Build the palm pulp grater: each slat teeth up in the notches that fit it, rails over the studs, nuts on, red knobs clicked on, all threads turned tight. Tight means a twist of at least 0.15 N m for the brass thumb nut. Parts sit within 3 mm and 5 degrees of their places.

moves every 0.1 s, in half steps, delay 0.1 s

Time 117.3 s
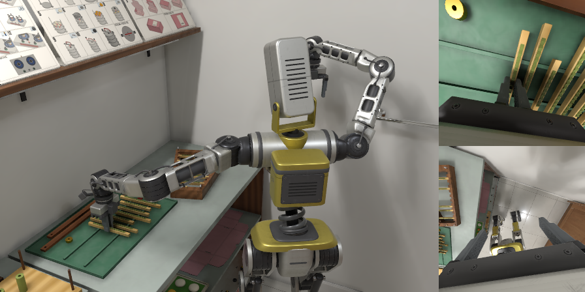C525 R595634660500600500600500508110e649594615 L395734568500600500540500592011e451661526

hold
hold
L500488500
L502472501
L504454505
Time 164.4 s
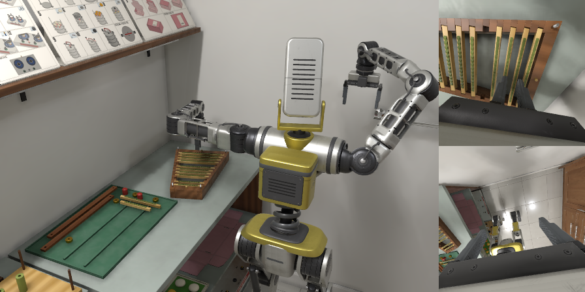C525 R640634632500600500590500457110e664594566 L473715708500600501518499598021e458654638

L496500491
hold
hold
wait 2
B499500500
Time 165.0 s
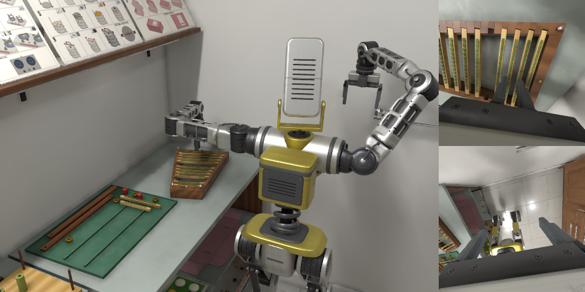C525 R640634632500600500590500457110e664594566 L473715706500600500518500598021e456654636

B492500500
B480500500
B465500500
B453500500
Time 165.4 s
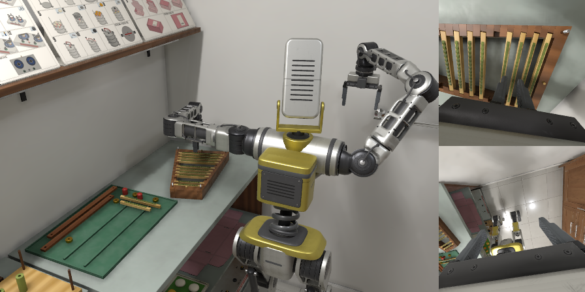C525 R637634625500600500590500457110e661594559 L469716699500600500518500598021e453654629

B445500499
B441500499
B442500499
B446500500
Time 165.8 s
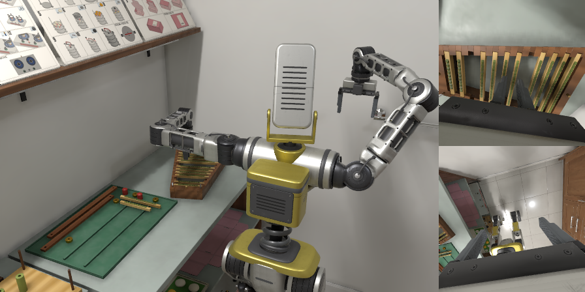C525 R625634602500600500590500456110e650594536 L459715676500600500518500598021e442654606

B454500500
B465500499
B478500499
hold
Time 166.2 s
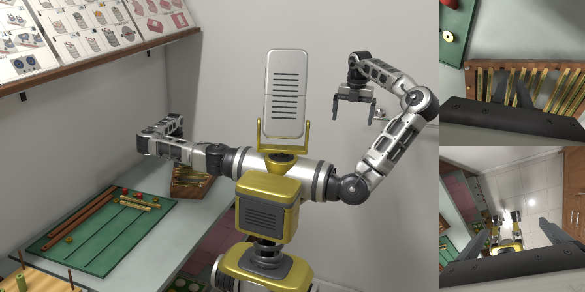C525 R619633587500600500590500456110e643594523 L452715662500600501518499598021e436654593

hold
L500502500 B500500500
L493500489
L480498474500502500500
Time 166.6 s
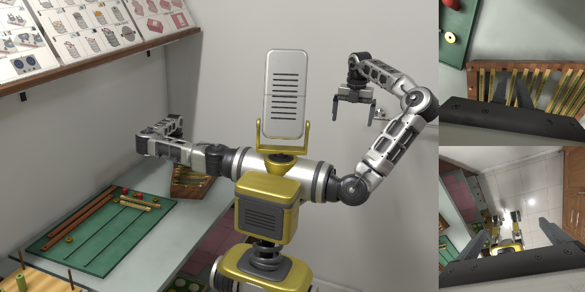C525 R618634587500600500590500456110e642594521 L451715661500600500518500598021e434654590

L465500453500504500500
L453502435500508500500
L442500418500510500500
L438500414500512500500
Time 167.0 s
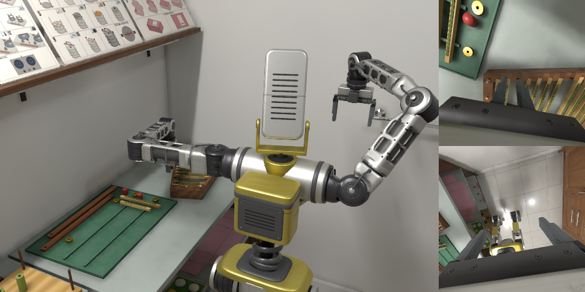C525 R618634587500600500590500456110e642594521 L441715647500600501523499597021e428655576

L437500411500512500500e480510402
L437500411500512500500e487510406
L435502410498512499500e493504410
L435506410498512499500e500504414
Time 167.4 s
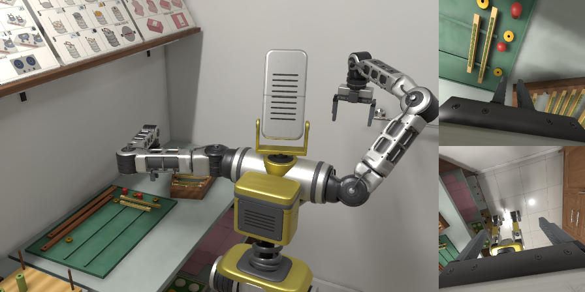C525 R618634587500600500590500456110e642595521 L427716627500600501532499595021e425656555

L439514415500512500500
L444526422499510502500
L456540441497506501500
L473548463
